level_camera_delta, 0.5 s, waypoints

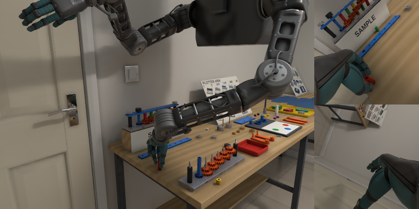R -322 -84 663, -87 44 21, -16 15 -97, 96, tips 15 -12 123, 21 106 124, 4 106 125, -13 107 122. L 1 418 779, -1 100 0, 35 0 -94, 23, tips 15 -28 124, 24 -66 125, 6 -66 125, -10 -40 66. Base. Camera 451, 0 23 97, 100 2 0

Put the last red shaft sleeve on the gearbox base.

R500500500 L500501500500500500485t500493500i500509500m500509500r500501499 B500500500
